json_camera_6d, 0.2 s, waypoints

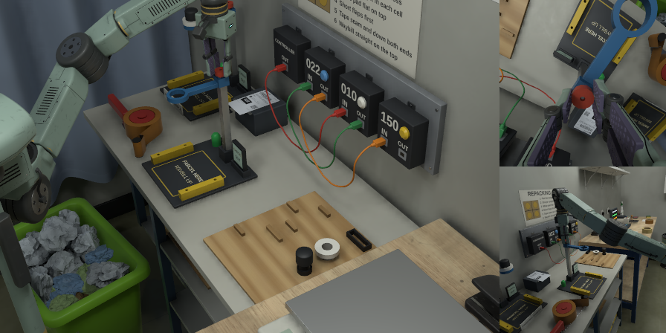R -73 -245 1809, 6 81 59, -86 -26 45, 28. Camera 1165, -6 -80 -60
{"arm": {"position": [-0.073, -0.245, 1.809], "rotation": [-0.514, 0.528, -0.676, -0.856, -0.262, 0.446], "gripper": 0.028}}

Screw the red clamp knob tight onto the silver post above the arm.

{"arm": {"position": [-0.074, -0.245, 1.810], "rotation": [-0.519, 0.527, -0.673, -0.853, -0.264, 0.451], "gripper": 0.040}}
